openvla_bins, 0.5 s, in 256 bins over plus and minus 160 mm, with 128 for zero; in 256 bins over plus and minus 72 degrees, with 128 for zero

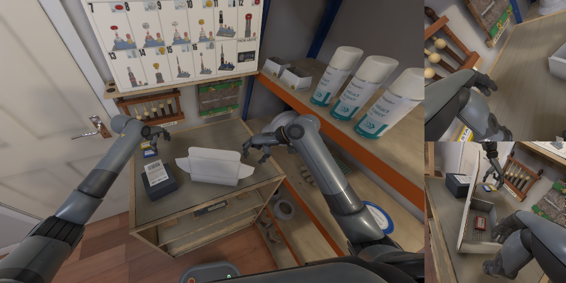R 170 65 620, -13 77 63, -83 -43 36, 44, tips 17 16 123, 26 77 124, 6 77 124, -13 40 67. L -248 15 743, 7 72 69, -36 66 -66, 78, tips 17 1 123, 28 -94 124, 6 -94 124, -13 -40 67. Base. Head -7 47. Camera 654, 0 -68 -73

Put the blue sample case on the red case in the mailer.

128 128 128 128 128 128 118 128 128 128 128 128 128 128 128 128 128 128 128 76 134 140 130 85 86 208 128 128 128 128 128 128 128 128 128 128 128 128 128 128 128 128 128
